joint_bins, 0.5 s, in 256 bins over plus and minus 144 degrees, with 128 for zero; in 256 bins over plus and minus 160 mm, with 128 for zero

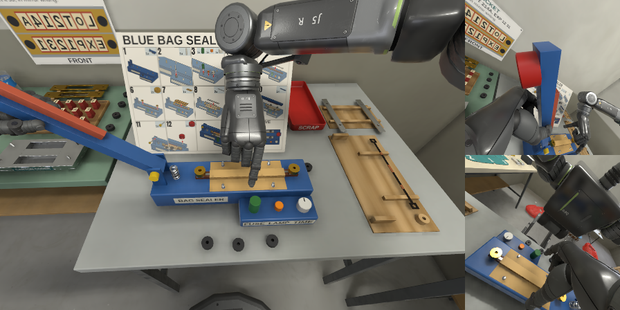R joints 129 15 -118 83 -29 96 56, 422 -60 124, 0 0 -100, -100 2 0, 66, tips 15 -8 124, 15 103 124, 6 44 74, -10 41 66, -22 39 59. L joints 98 97 -84 117 163 -36 11, 432 269 243, -3 -99 -17, -100 3 0, 16, tips 15 -25 124, 15 -66 126, 6 -45 62, -10 -43 55, -22 -41 51. Torso joints 171. Base. Head -4 40. Camera 167 -4 446, 63 -6 -77, -7 -100 1

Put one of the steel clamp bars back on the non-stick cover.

128 131 128 131 124 131 122 152 128 138 129 128 119 129 128 128 128 128 128 128 128 128 128 128 128 128 128 128 128 128 3 128 128 128 128 128 128 128 128 128 128 128 128 128 128 128 128 128 128 128 128 128
